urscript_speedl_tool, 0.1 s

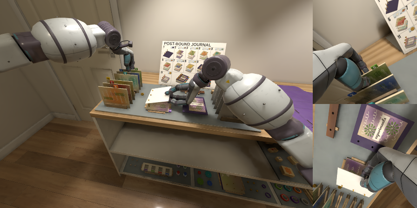R 65 327 503, -87 31 38, 30 95 -9, 0, tips 22 49 153, 31 66 155, 6 67 154. L -171 285 734, 2 100 5, -18 5 -98, 12, tips 22 -42 153, 29 -74 155, 6 -75 154. Base. Camera 410, 0 61 79, 100 0 0

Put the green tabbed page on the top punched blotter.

speedl(in_tool([0.000, 0.000, 0.000, 0.00, 0.00, 0.00]), a=5) # right
rq_move(255) # right
set_thumb([-0.006, -0.060, 0.020]) # right
set_index([-0.002, 0.028, 0.011]) # right
set_middle([-0.003, 0.012, 0.003]) # right
speedl(in_tool([0.000, 0.000, 0.000, 0.00, 0.00, 0.00]), a=5) # left
rq_move(237) # left
set_thumb([-0.002, -0.023, 0.000]) # left
set_index([0.000, 0.037, 0.005]) # left
set_middle([0.000, 0.030, 0.000]) # left
set_base([0.000, 0.000, 0.00])
